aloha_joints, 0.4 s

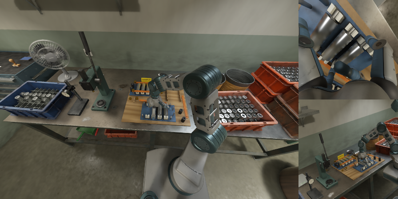R joints 32 -76 24 111 0 46 -46, 468 166 877, 0 0 -100, 1 100 0, 84, tips 0 -126 135, 75 0 161, 0 -24 99, -75 0 160. Torso joints 576. Base. Head 4 50. Camera 17 169 1543, 64 5 -77, 8 -100 0
[0.556, -1.319, 0.411, 1.934, 0.003, 0.795, -0.800, 0.52, 0.000, -0.126, 0.135, 0.075, 0.000, 0.161, 0.000, -0.024, 0.099, -0.075, 0.000, 0.160, 0.576, 0.000, 0.000, 0.000, 0.078, 0.880]

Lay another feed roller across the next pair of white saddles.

[0.556, -1.319, 0.409, 1.934, 0.004, 0.795, -0.800, 0.52, 0.000, -0.127, 0.135, 0.080, 0.000, 0.161, 0.000, -0.023, 0.099, -0.080, 0.000, 0.160, 0.576, 0.000, 0.000, 0.000, 0.078, 0.880]
